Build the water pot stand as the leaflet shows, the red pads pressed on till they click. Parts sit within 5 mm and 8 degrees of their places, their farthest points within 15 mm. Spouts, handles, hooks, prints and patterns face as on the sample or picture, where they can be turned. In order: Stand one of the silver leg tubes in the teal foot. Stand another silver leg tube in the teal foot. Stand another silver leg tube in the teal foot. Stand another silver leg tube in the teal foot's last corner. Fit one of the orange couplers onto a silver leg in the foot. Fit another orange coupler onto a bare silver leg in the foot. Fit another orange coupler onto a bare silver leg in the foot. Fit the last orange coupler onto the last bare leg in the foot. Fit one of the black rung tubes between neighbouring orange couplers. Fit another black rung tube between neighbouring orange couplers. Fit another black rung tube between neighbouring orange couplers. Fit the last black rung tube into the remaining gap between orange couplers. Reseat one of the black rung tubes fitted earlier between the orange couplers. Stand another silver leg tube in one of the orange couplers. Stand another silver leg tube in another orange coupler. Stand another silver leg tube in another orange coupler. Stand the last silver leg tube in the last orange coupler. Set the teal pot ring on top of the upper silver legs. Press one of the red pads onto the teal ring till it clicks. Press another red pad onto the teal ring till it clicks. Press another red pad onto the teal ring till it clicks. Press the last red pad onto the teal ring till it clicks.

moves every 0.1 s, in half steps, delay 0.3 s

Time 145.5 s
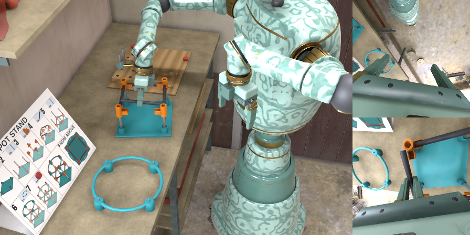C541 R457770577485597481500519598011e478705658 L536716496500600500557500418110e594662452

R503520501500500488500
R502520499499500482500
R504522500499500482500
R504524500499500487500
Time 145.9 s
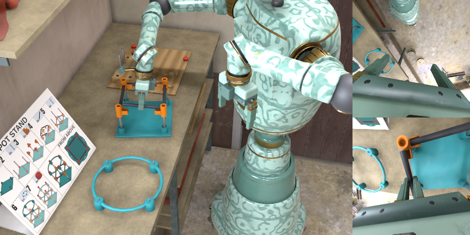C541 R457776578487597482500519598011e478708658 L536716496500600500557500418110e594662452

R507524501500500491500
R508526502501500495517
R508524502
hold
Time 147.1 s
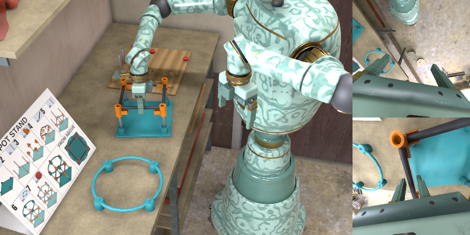C541 R458778578498598481503519598028e478710656 L536716496500600500557500418110e594662452

hold
R500500500500500500472
hold
hold
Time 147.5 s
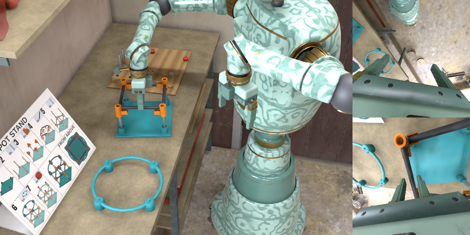C541 R458774578498598481503519598028e478707657 L536716496500600500557500418110e594662452

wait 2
R503508501
R503514501
R503520501
R504526500
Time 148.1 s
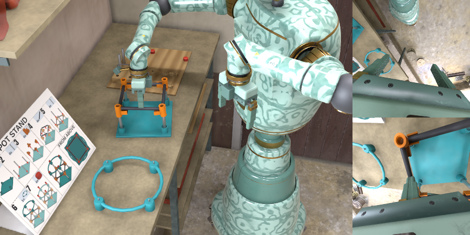C541 R458774578498598481503519598000e478707657 L536716496500600500557500418110e594662452

R504530500
R506534499
R506534499
R506530499
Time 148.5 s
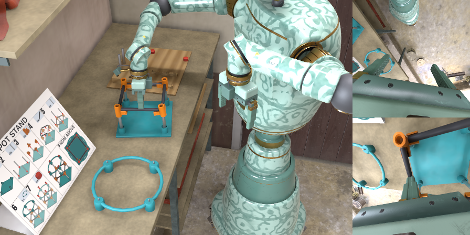C541 R457775578497598481503519598000e478708657 L537716496500600500557500418110e594662452

R507532501
hold
hold
R510532501
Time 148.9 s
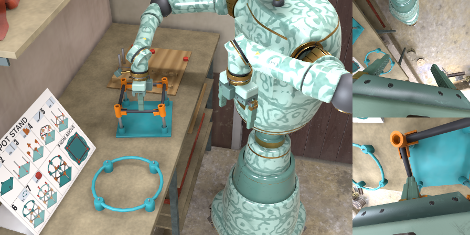C541 R458777578497598480503520598000e478709657 L537716496500600500557500418110e594662452

R513530499
R516530500
R519530501
hold
hold
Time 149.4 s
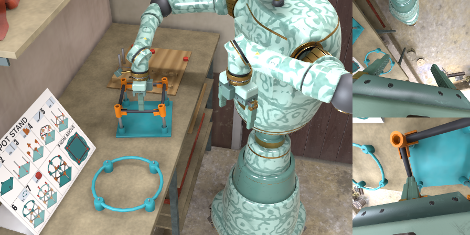C541 R458777578496598480503520598000e479710657 L537716496500600500557500418110e594662452

hold
hold
hold
hold
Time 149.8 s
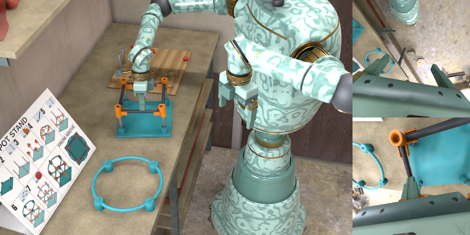C541 R459777578497598480503520598000e479710658 L537716496500600500557500418110e594662452

R510530501
R512532500
R514534501
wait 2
R512522509505498497534
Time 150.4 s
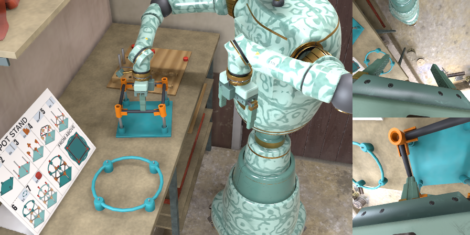C541 R459777578497598480503520598000e479710658 L537716496500600500557500418110e594662452

R507512521
R494502545504498500500
R475488574505498501500
R468484597506496503500
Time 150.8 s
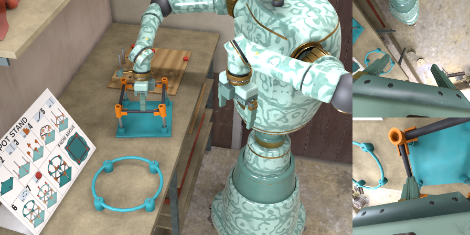C541 R460778579497598481503519598014e479710658 L537716496500600500557500418110e594662452

R465484605506496506500
R465486605506498506500
R464488603507498505500
R464490603506496503500e533476555
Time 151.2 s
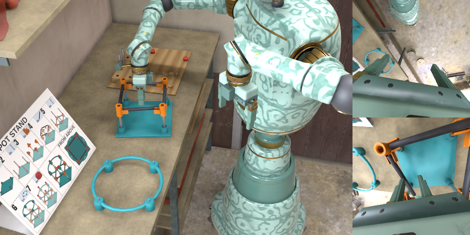C541 R456777592497599484500516599034e482707668 L536716496500600500557500418110e594662452

R463492601506496503500
R464494603507498505500
R465496605507498505500
R466500602505496504500
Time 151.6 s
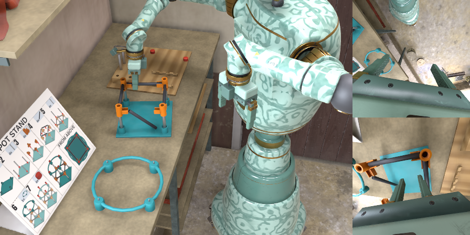C541 R449774613494599488497512599034e489703681 L536716496500600500557500418110e594662452

R464502603505496504500
R464506603507498505500
R464506603507498505500
R464508603506498506500
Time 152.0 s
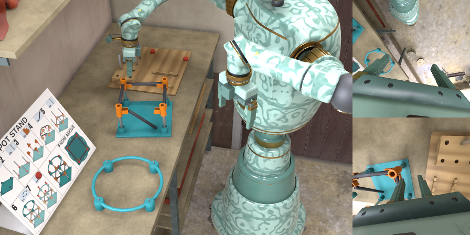C541 R442773635491599492495508600034e496701690 L536716496500600500557500418110e594662452

R466510602506496506500
R468510597506496506500
R471510586506498503500
R477510561505498504500
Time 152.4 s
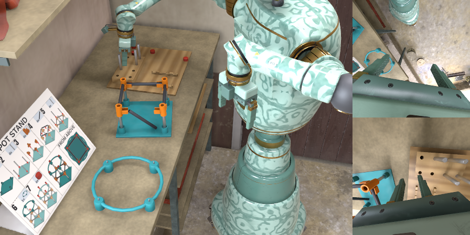C541 R434775657488599496493503600034e502700695 L536716496500600500557500418110e594662452

R487512537
R496508516
R499504505
hold
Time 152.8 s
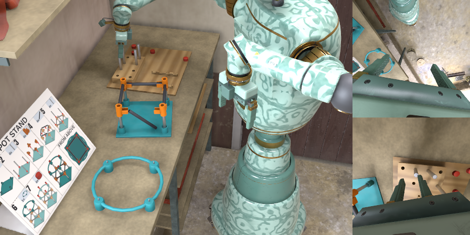C541 R429777674485599499490500600034e503701696 L536716496500600500557500418110e594662452

R500500500
hold
hold
hold
